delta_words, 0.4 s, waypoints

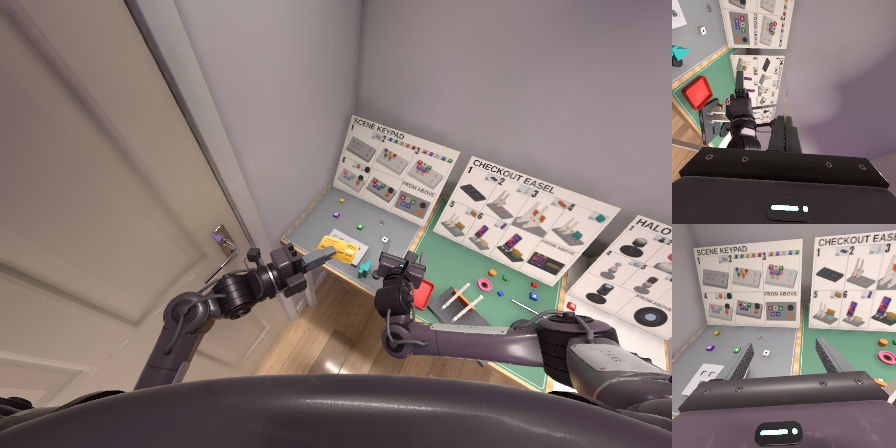R 199 655 378, 34 38 86, 93 0 -37, 90. L -14 500 280, 86 9 50, 0 -98 17, 0. Base. Head 0 54. Camera 843, 0 81 58, 100 0 0

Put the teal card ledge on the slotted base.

R left 1 tipaway 0 L left 1 away 1 tipaway 0 open 1 B498474572 E503499
